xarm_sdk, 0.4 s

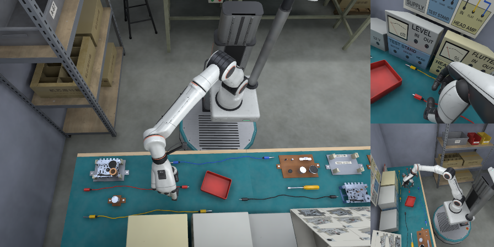R 619 -315 53, -1 25 -97, 100 2 0, 10, tips 24 44 155, 25 90 157, 9 62 105, -14 57 94, -30 55 85. Base. Camera 840 -290 1164, -44 1 -90, 0 100 1
arm.set_servo_cartesian([618.9, -315.2, 53.3, -179.9, -14.7, 90.9])
arm.set_gripper_position(64)
arm.move_thumb(24.4, 44.0, 154.8)
arm.move_index(25.0, 89.6, 156.5)
arm.move_middle(8.8, 61.6, 105.3)
arm.move_ring(-13.8, 57.3, 94.0)
arm.move_little(-30.3, 55.3, 85.1)
base.move(0.0, 0.0, 0.0)

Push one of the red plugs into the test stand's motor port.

arm.set_servo_cartesian([616.7, -290.9, 20.8, -179.8, -14.8, 91.7])
arm.move_thumb(24.5, 43.9, 154.8)
arm.move_index(25.1, 89.7, 156.9)
arm.move_middle(8.7, 61.4, 105.2)
arm.move_little(-30.0, 55.3, 85.2)
